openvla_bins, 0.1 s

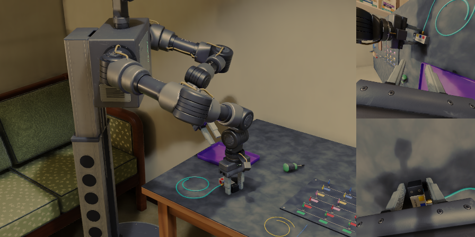R 202 252 1793, 3 91 40, -81 26 -52, 48. L 138 75 1895, 47 81 -34, -34 53 78, 45. Camera 975, -3 -91 -41

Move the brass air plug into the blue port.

128 127 127 128 128 128 112 128 128 128 128 128 128 103
